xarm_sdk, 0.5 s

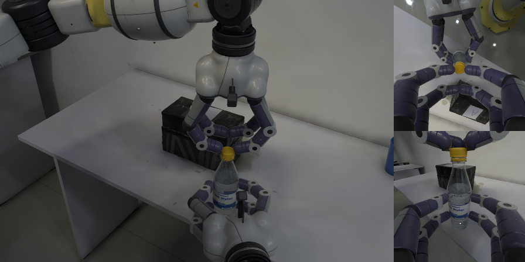R 749 9 78, 50 83 -26, 86 -51 0, 50, tips 29 -38 234, 29 38 234, -29 39 234, -29 -39 234. L 771 35 211, 0 0 -100, -75 66 0, 22, tips 29 24 211, 29 -24 211, -29 -11 210, -29 11 210. Camera 271 -517 766, 49 66 -57, 80 -60 0
right.set_servo_cartesian([748.8, 9.3, 78.0, -179.5, -75.0, 58.6])
right.set_gripper_position(212)
right.move_thumb(29.5, -37.6, 234.0)
right.move_index(29.5, 38.4, 233.6)
right.move_middle(-29.5, 38.8, 233.7)
right.move_ring(-29.5, -39.0, 233.8)
left.set_servo_cartesian([770.6, 34.8, 211.2, -179.9, 0.0, -131.1])
left.set_gripper_position(94)
left.move_thumb(29.5, 24.1, 210.8)
left.move_index(29.5, -23.7, 210.9)
left.move_middle(-29.5, -10.9, 210.2)
left.move_ring(-29.5, 10.9, 210.2)

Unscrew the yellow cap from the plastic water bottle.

right.set_servo_cartesian([748.7, 9.3, 78.1, -179.6, -74.9, 58.7])
right.set_gripper_position(150)
right.move_thumb(29.5, -19.4, 228.8)
right.move_index(29.5, 11.0, 224.8)
right.move_middle(-29.5, 10.1, 224.0)
right.move_ring(-29.5, -11.3, 224.8)
left.set_servo_cartesian([771.0, 35.6, 202.9, -179.9, 0.1, -131.0])
left.set_gripper_position(31)
left.move_thumb(29.5, 20.1, 209.3)
left.move_index(29.5, -17.7, 208.6)
left.move_middle(-29.5, -7.5, 208.7)
left.move_ring(-29.5, 7.5, 208.7)
